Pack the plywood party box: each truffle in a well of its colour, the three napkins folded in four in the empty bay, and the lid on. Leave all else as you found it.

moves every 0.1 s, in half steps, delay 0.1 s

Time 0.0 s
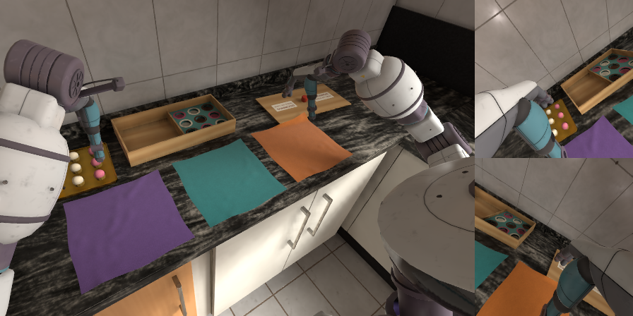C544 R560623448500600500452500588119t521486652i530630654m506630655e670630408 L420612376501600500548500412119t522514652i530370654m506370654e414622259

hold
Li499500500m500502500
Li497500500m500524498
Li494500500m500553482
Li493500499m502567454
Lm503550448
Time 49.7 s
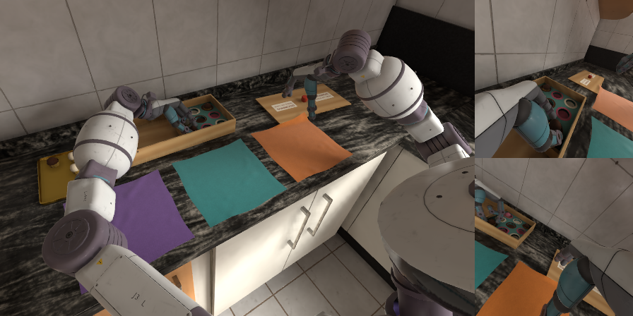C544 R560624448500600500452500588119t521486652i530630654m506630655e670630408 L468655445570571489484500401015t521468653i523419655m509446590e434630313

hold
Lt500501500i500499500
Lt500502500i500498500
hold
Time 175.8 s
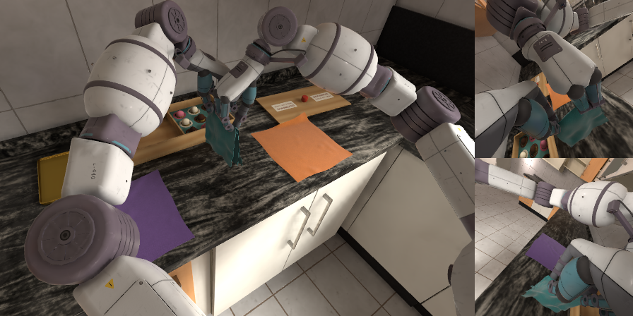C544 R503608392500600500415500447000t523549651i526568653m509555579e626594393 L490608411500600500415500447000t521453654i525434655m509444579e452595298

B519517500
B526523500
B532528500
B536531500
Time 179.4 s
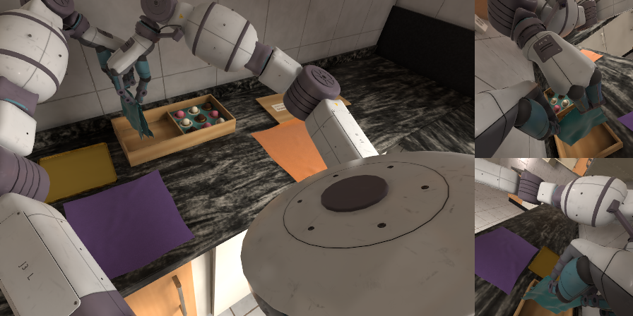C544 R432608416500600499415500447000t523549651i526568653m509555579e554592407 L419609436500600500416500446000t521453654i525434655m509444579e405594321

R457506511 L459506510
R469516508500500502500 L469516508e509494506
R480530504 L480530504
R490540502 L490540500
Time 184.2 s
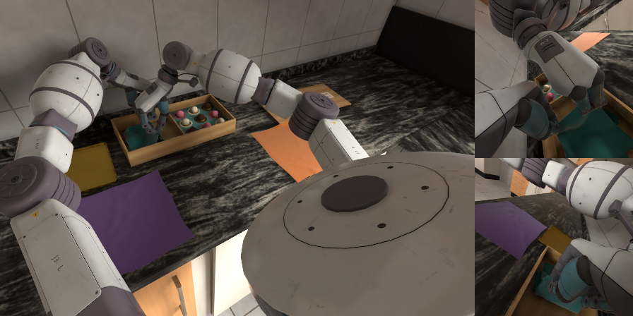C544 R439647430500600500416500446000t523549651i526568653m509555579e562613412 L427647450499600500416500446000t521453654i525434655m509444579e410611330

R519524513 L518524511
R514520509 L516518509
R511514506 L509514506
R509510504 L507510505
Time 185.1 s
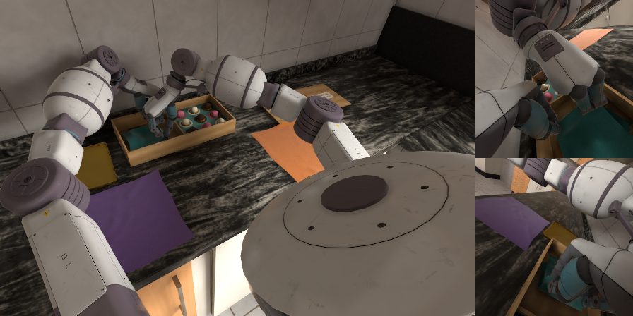C544 R444652433500600500416500446000t523549651i526568653m509555579e567616413 L431653453500600500416500446000t521453654i525434655m509444579e413614332

R517498513 L519498513
R524498518 L524498516
R524498516 L524498516
R523498514 L521498514
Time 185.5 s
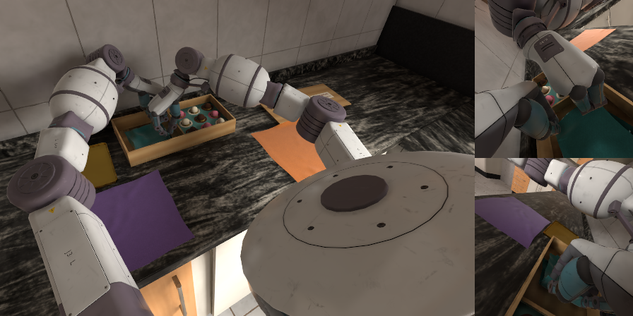C544 R448652436500600500416500446000t523549651i526568653m509555579e569616413 L435653455500600500416500446000t521453654i525434655m509444579e415614334

R521498512 L519498515
R512500508 L512498510
L505500503
hold
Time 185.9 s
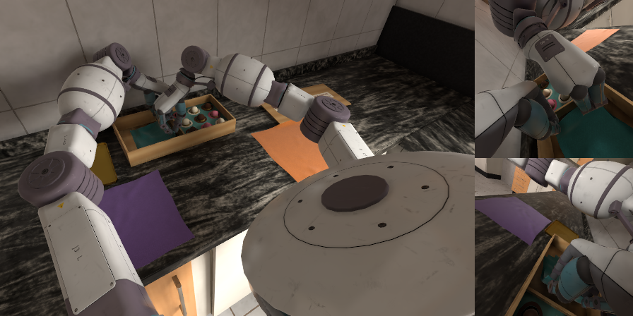C544 R451652438500600500416500446000t523549651i526568653m509555579e572616413 L438652458500600500416500446000t521453654i525434655m509444579e418614337

hold
hold
hold
hold
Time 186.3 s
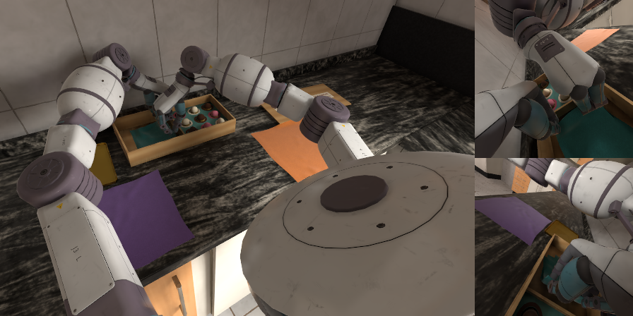C544 R451652438500600500416500446000t523549651i526568653m509555579e572616413 L438652458500600501416500446000t521453654i525434655m509444579e418614337

Rt500511497 Lt502477492
Rt500506498i500494498m500500503 Lt501485494i502513495m500501503
R500498500t499496501i499503501m500500507 Lt500499498i500499499m500500507
Rt499489502i498509502m499499513 Lt500508499i498488500m500501512
Rt499488502i498510502 Lt500509499i498482501m500501511
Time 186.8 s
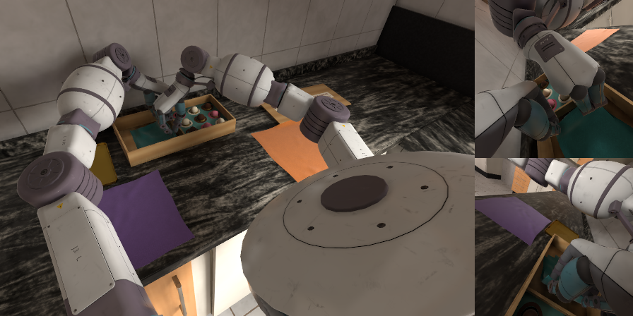C544 R451652438500600500416500446000t522549651i525569653m509555582e572616413 L438652458500600501416500446000t521454654i525435655m509445582e418614337

Li498481500m500500507
Rt500496500m500500503 Lt500504500i499494499m500500503
Rt500499500 Li500501499
Li500504499
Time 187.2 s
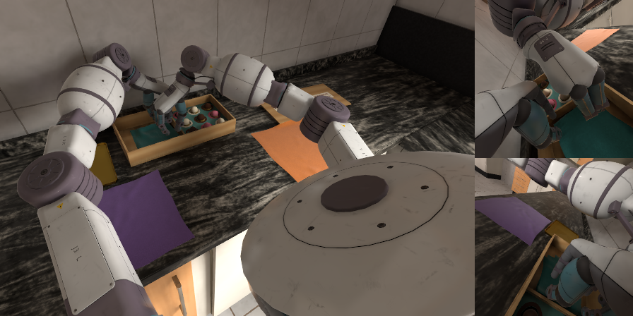C544 R451652438500600500416500446008t521537653i523578655m508554592e572616413 L438652458500600500416500446011t521462653i523418655m509445593e418614337

R498498498 L498498498
Li500501500
R498496498t500501500
L500498500
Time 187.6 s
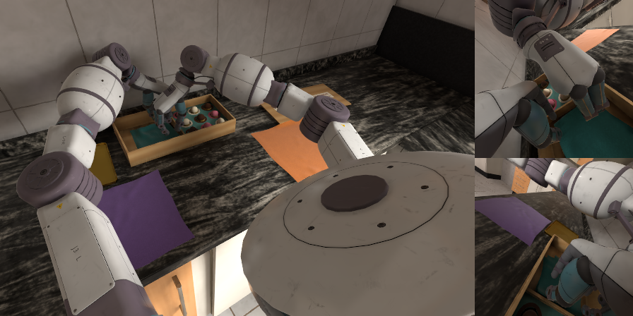C544 R451651438500600500416500446009t521537653i523579655m508554593e572616413 L438652457500600501416500446009t521462653i523421655m509446593e418614337

hold
R500498500
hold
hold
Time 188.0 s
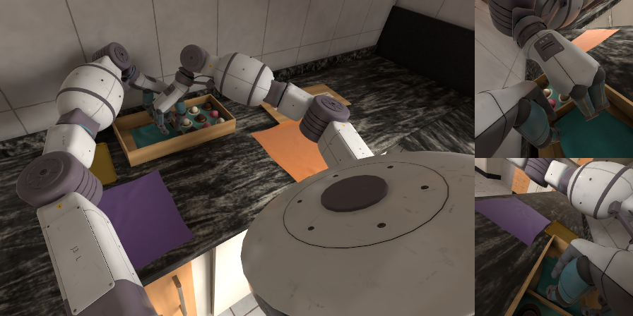C544 R451651438500600500416500446008t521538653i523579655m508554593e572616413 L438652457500600500416500446009t521463653i523421655m509446593e418613337

hold
R498490498t500496500i500503500 L497488496t500504500i500496500e495484497
R497478496t500493500i499507500 L495472495t500507500i499493500e497482495
R495462495t500491500i499508500 L492454491t500508500i499492500e497476496
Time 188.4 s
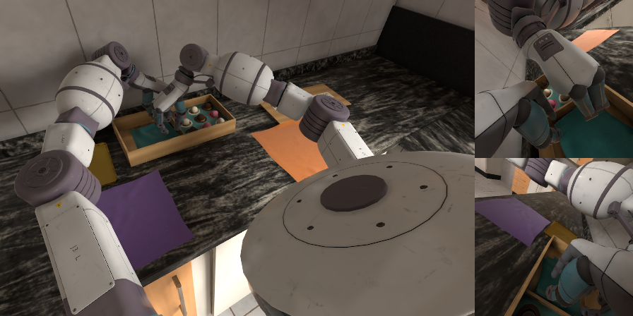C544 R450650437500600500416500446010t521536653i523580655m508554593e571616413 L437650457499600500416500446011t521464653i523420655m509446593e417612336

R496452493t500494500 L491446487e495474495
R503454493 L486448482e487472488
R509456496 L481458475
R522464498 L475466468
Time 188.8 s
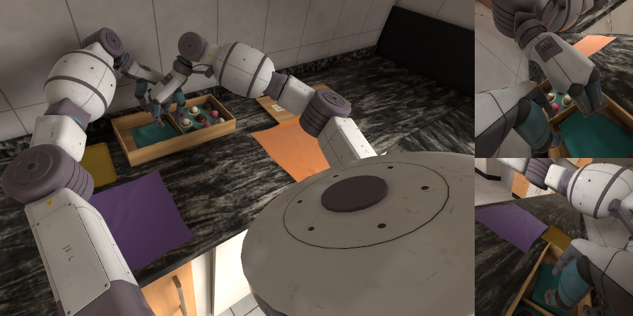C544 R450640436500600500416500446021t521529653i522587655m508554593e570611413 L435640454499600501416500446021t521471653i522413655m509446593e416607335

R532472498 L469474459
R540478498 L468480453
R547480499 L468484453
R542484498 L471486459
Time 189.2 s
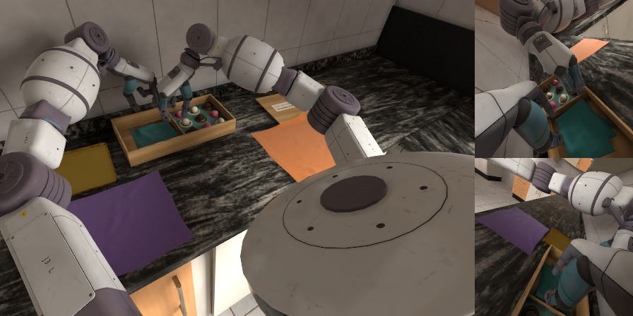C544 R457634436500600500416500446021t521529653i522587655m508554593e576608414 L428634445499600501416500446021t521471653i522413655m509446593e408606327

R537486501 L475488464
R527490501 L480492473e481496475
R518494500 L486494480e486494482
R510498498 L494496491e494496491
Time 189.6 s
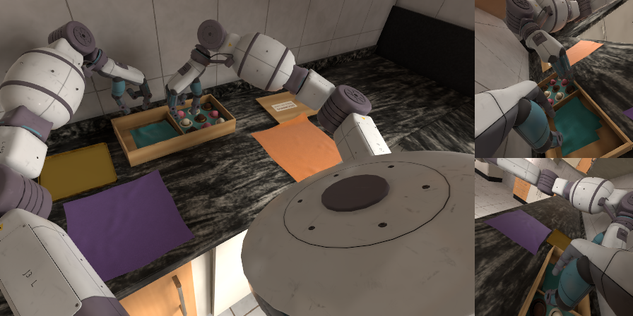C544 R465631435500600500416500446021t521529653i522587655m508554593e584608414 L424632438499600501416500446021t521471653i522413655m509446593e402606320

hold
hold
L500500500
hold
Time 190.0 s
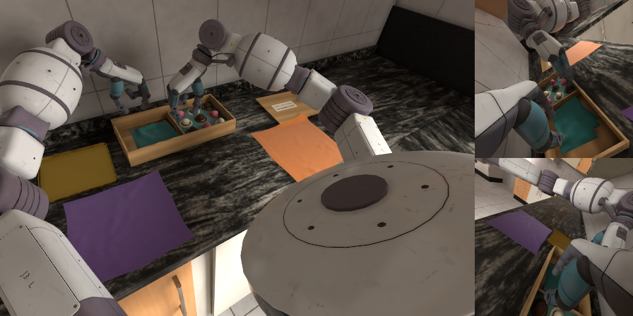C544 R465631435500600500416500446021t521529653i522587655m508554593e585608414 L423632438500600501416500446021t521471653i522413655m509446593e401605319

B498503500
B495508500
B491514500
B487520500
B484525500
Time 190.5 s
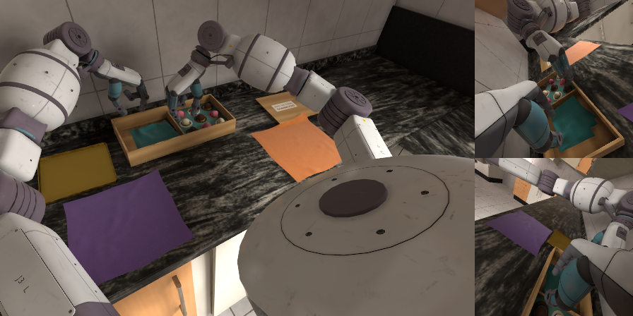C544 R464632433500600499416499446021t521529653i522587655m508554593e583608411 L422632435499600500416500446021t521471653i522413655m509446593e399605316

B481529500
B479532500
B478534499
B477535499
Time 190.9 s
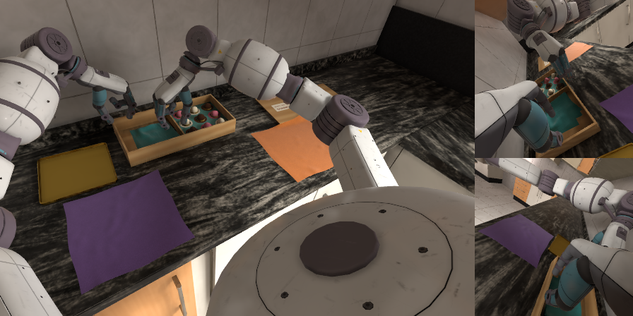C544 R457631420500600500416500446021t521529653i522587655m508554593e576608398 L414632422500600500416500446021t521471653i522413655m509446593e392605303

B476536500
B476536500
B477535500
B479533500
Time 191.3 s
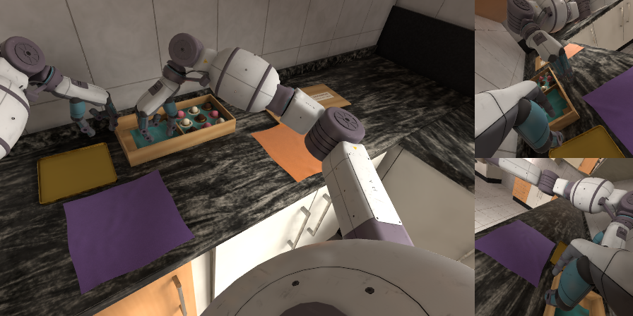C544 R448631403500600500416500446021t521529653i522587655m508554593e568608382 L406632406500600500416500446021t521471653i522413655m509446593e384605287

B481529500
B484525500
B487520500
B490515500
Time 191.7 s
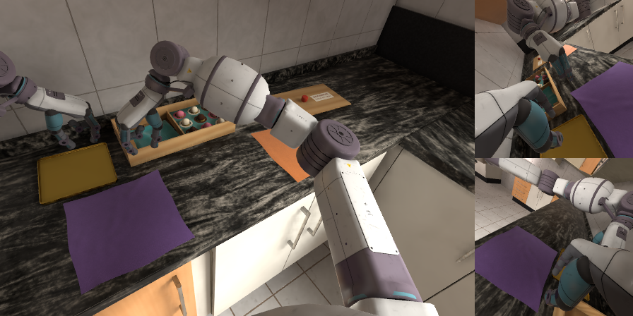C544 R441631390500600500416500446021t521529653i522587655m508554593e560608369 L398632392500600501416500446021t521471653i522413655m509446593e376605274

B494509500
hold
hold
hold
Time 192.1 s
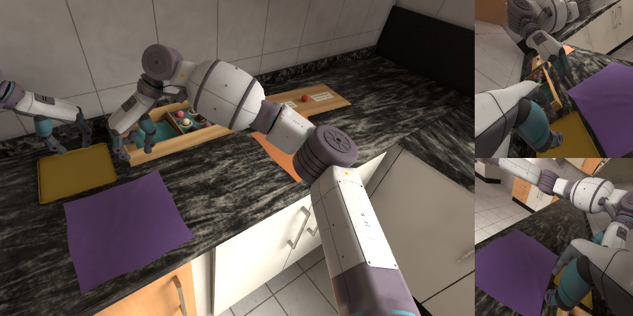C544 R438631385500600500416500446021t521529653i522587655m508554593e558607364 L396631387500600501416500446021t521471653i522413655m509446593e374605269

R508506490 L507506484
R516508476 L515508462
R525512462 L525514440
R534516455 L532518426e451518428
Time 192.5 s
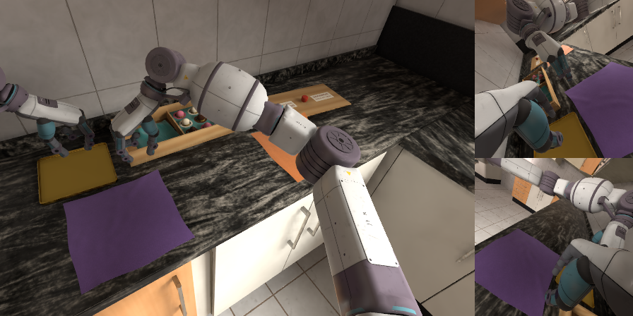C544 R440633384500600500416500446021t521529653i522587655m508554593e561608364 L398633384499600500416500446021t521471653i522413655m509446593e371607266

R540522453 L535524420
R540524453 L537522419
R538522454 L535522422
R538522454 L535522420e469516435
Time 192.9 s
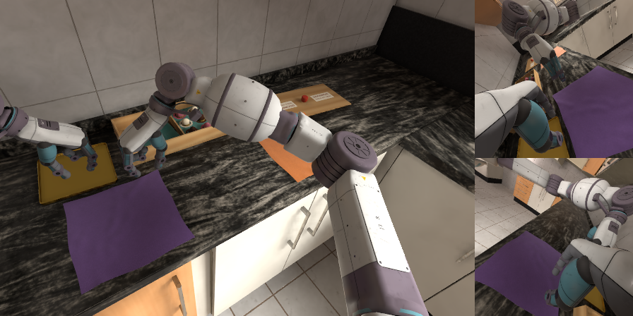C544 R448637374500600501416500446021t521529653i522587655m508554593e572612364 L405637368499600501416499446021t521471653i522413655m509446593e361611251

R538522454 L535524420e470510433
R537522452 L537524419e472510432
R537524452 L537526419e475514436
R538520454 L535522420e480512439
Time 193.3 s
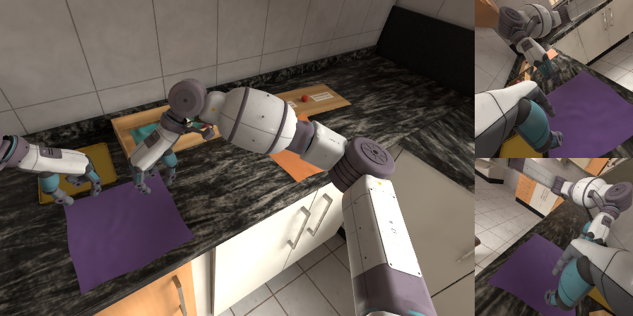C544 R456642363500600500416500446021t521529653i522587655m508554593e583614362 L413642351499600501416500446021t521471653i522413655m509446593e354614236

R538522456 L535522420e481510436
R538520454 L535520422e484508438
R539524451 L535524420498502498500e486510442
R536520454498502500500 L535522422e489508445
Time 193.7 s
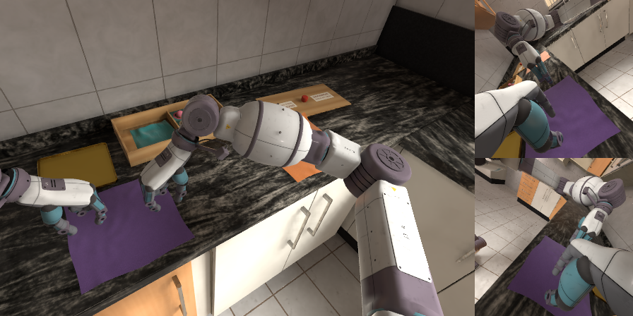C544 R464646353500600500416500446021t521529653i522587655m508554593e593617360 L420647333499600501416500446021t521471653i522413655m509446593e350616222

R533518459 L531520431e489508447
R528516466 L525516442e494502458
R522512475 L520512457
R515510483 L514510469
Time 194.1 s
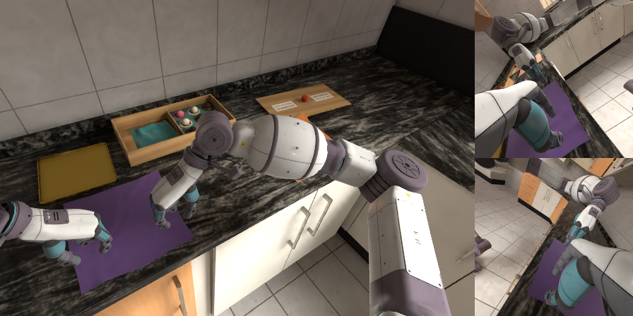C544 R471650344499600500415499447021t521529653i522587655m508554593e602618357 L427651318499600501415500447021t521471653i522413655m509446593e348617211

L507506484
R502502498
hold
hold
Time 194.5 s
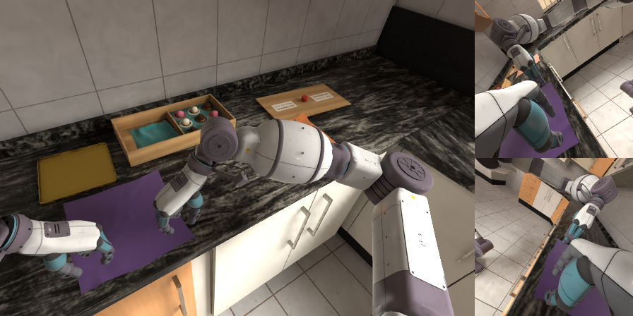C544 R473651342499600500415499447021t521529653i522587655m508554593e604619356 L429652314499600500415500447021t521471653i522413655m509446593e348618208

R500504498 L500506498
R497512496 L499512496
R497520496 L501520494
R499524494 L501524494
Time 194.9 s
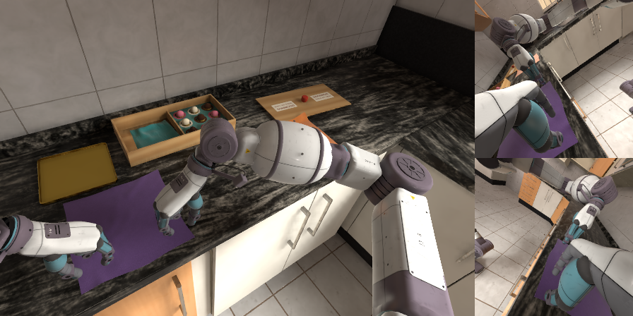C544 R473653342500600500415499447021t521529653i522587655m508554593e604619356 L429653314500600500415500447021t521471653i522413655m509446593e348618208

R499526494 L500528492
R499528494 L500528492
R499526494 L500524492
R499520496 L501520494
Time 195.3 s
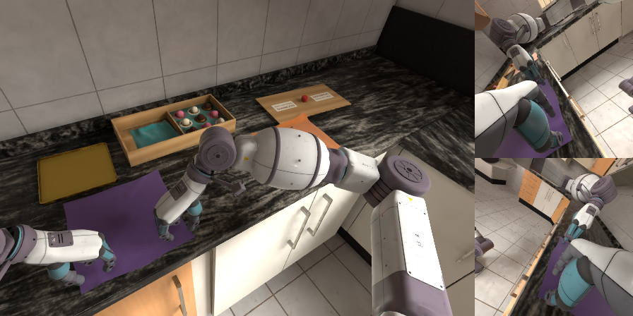C544 R473658340500600500415499447021t521529653i522587655m508554593e604621356 L429659312500600500415500447021t521471653i522413655m509446593e348621206

R497514496 L501516496
R500510498 L500512498
R500506498 L500506498
hold
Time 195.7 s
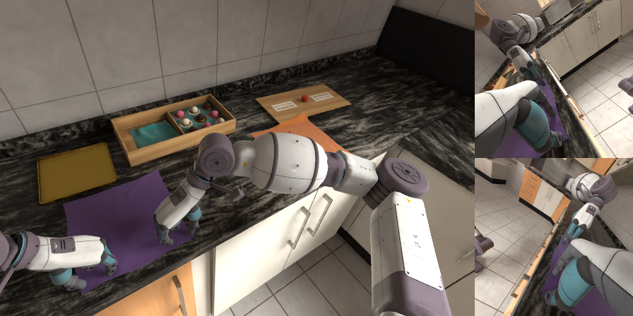C544 R472661340499600500415499447021t521529653i522587655m508554593e604623356 L429662311500600500415500447021t521471653i522413655m509446593e348622204

hold
Lt500501500
Rt500502500i500498500 Lt500498500i500501500
R498504500t500506500i500495500 L500506502t500495500i501505500
R496504499 L502506502
R495504497i501494500 L505506503t500496500
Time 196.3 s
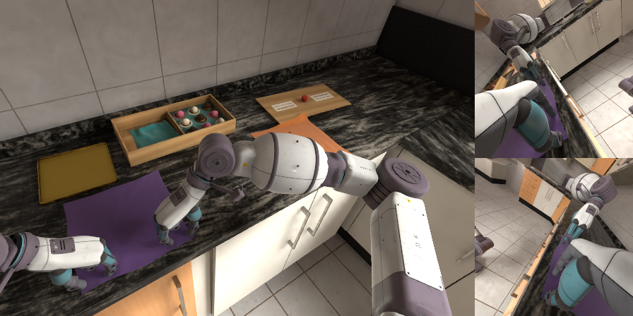C544 R472661339499600500415499447019t521530653i522586655m508554593e604623356 L429662311500600501415500447019t521469653i522414655m509446593e348622204

R495504497t500504500i501494500 Lt500496500i501505500
R495504497t500504500i501494500 L503506504i501505500
R496504499i501494500 L505506503t500496500i501505500
R496504499t500504500i501494500 L505506503t500496500i501505500
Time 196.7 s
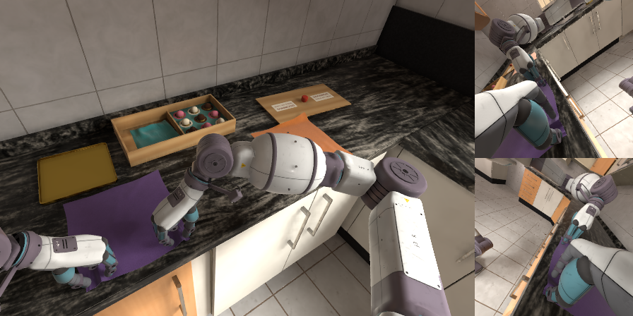C544 R471661339499600500415499447010t521536653i523580655m508554593e603623356 L430662312500600501415500447012t521464653i523418655m509446593e348622205

R498504498t500504500i501493500 L504506501t500496500i501505500
R498504498t500504500i501493500 L504506501t500496500i501505500
R497506496t500504500i501492499e494492501 L504506501t500496500i501505500
R495506497t500504500i501492499 L505506503t500496500i501506500
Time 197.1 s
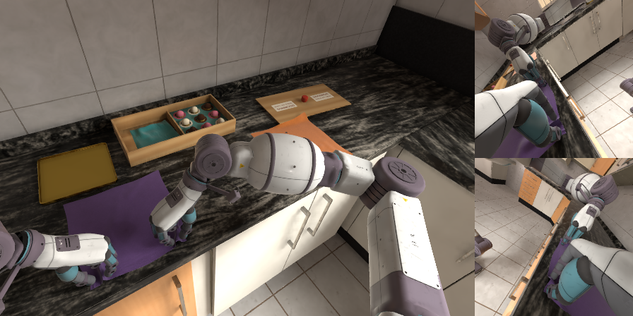C544 R470661338499600499415499447003t521541653i524574656m508554593e602623357 L431662312500600501416501447005t522460653i524423655m509446593e348622207

R495506497t500505500i501492499 L505506503t500496500i501506500
Rt500502499i500497499 L504506501t500496500i501506500
R496506499t501510497i502490497m500500498 L504506501t500496500i501506500
Rt502515496i503486495m500499496 Lt500496500i501506500
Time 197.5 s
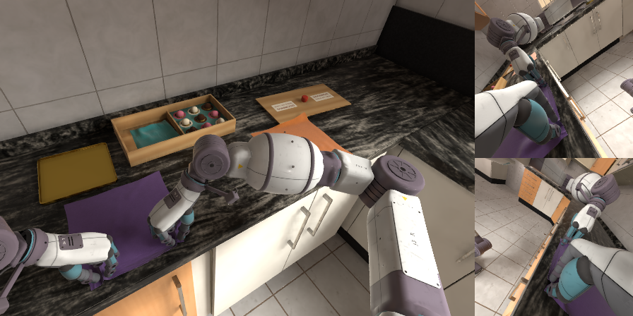C544 R469661338499600500415499447000t521543654i525567655m508554593e601622357 L432662313500600501415500447000t522455653i524429655m509446593e348622208

R498504498t502518494i503482493 Lt500496500i501506499
Rm500500496 Lt500495500i501507499
Rm500500496 Lt500494499
Rm500500496 Lt500497499i501504499
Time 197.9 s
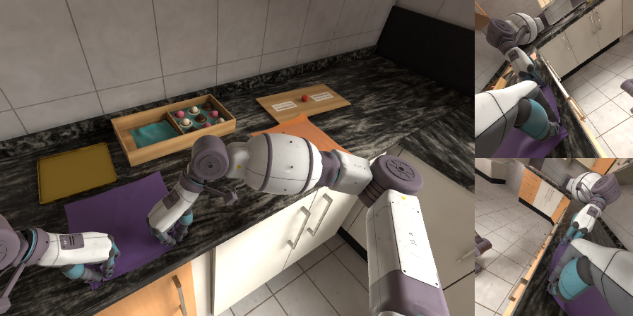C544 R469661337499600500415499447000t521547653i525565654m508553589e601622357 L433662313500600501415500447000t522453654i525433656m509446593e348622208

Rm500500496 Lt501489496i502512496m500500498
R500500500m500500496 L500504500t501482494i503519493m500501496
R500490500m500500496 L498494500t502478493i504522492
R500474500m500500496 L498478500t502477492m500500496e498484500
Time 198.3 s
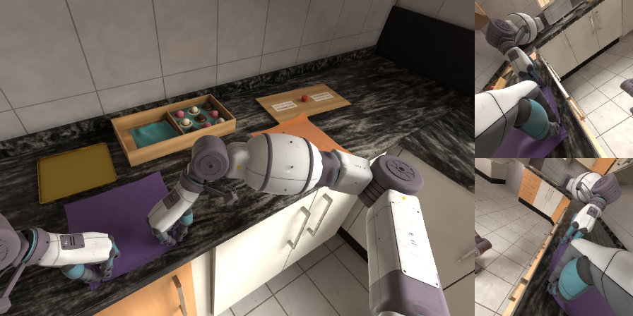C544 R469661337499600500415499447000t521547652i525565654m508554584e601622357 L433662313500600500415500447000t522454654i525435655m509446591e348622208

R500454500m500501497 L498456500m500500496
R502442500 L500440500t502477492m500500496
R500436500m500502498 L500434502m500500496
R500436502 L498436502m500500496
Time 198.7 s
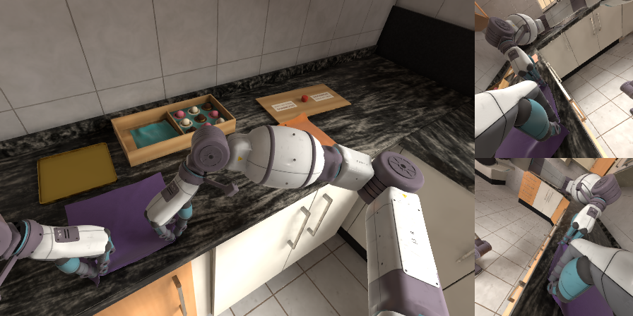C544 R469653337499600500415499447000t521547652i525565654m508555580e600619358 L433654313500600500415500447000t521454654i525435655m509446586e348618209

R498436502 L498438502m500500496e502470512
R498436502 L498438502m500500496
R500438502 L500436502m500499497
R500438502e490466502 L500436502
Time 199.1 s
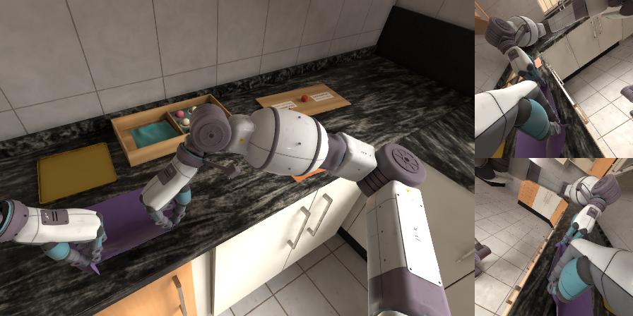C544 R469639338499600500415499447000t522547652i525565654m508556578e598613358 L432640314500600500415500447000t521454654i525435655m509446581e348613212

R498438502 L500436502m500498498
R498436502 L498436502m500499499
R500436502 L498438502e505468515
R500436502 L498438502e504466511
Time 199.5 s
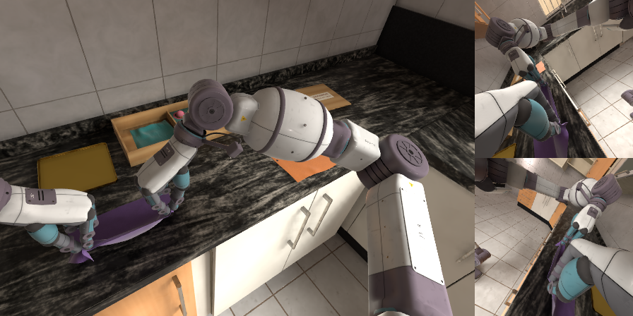C544 R469625338499600499415499447000t522547652i525565654m508556578e596607359 L432626314500600500415500447000t521454654i525435655m509444579e349608215

R500436502 L498436502
R498436502 L500436502
R498438500 L498436502
R498438502 L500438502
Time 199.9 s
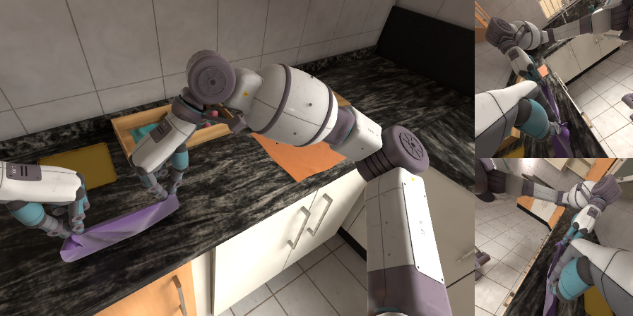C544 R469611338499600499415499447000t522547652i525565654m508556578e592601359 L432612315500600500415500447000t521454654i525435655m509444579e350601218

R500446502 L498446502e506472511
R500454502 L500454502e505472507
R500464502 L500464500
R500474502 L500474500
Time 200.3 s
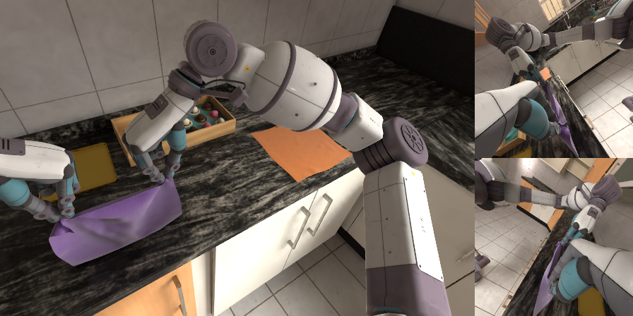C544 R469600339499600499415499447000t522547652i525565654m508556578e589595359 L432600315500600500415500447000t521454654i525435655m509444579e351596221

R500488500
L498498500
hold
L500500500
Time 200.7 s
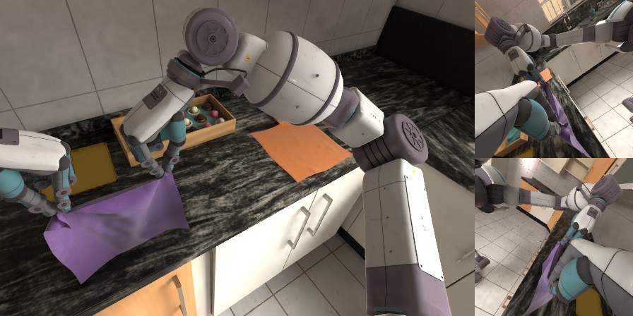C544 R469596339499600499415499447000t522547652i525565654m508556578e588593359 L432597315500600500415500447000t521454654i525435655m509444579e352594222

hold
hold
hold
hold
